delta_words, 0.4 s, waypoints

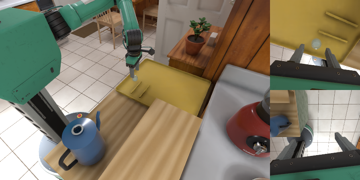R -321 254 -29, 0 100 0, -40 0 -92, 110. L -12 533 627, 1 100 -1, -40 0 -92, 60. Base. Camera 1459, -1 74 67, 100 2 0

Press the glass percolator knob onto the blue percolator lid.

R right 0 tipaway 0 L right 1 down 40 near 5 B500500500
